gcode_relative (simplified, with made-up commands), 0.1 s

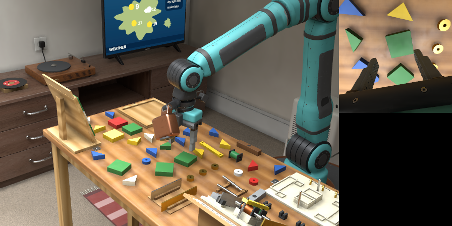R 658 -37 66, 0 0 -100, -36 93 0, 68. Base. Camera 1343 897 702, -51 -75 -42, -83 55 3

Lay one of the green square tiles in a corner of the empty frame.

G91 G1 X-2.2 Y0.9 Z-6.6
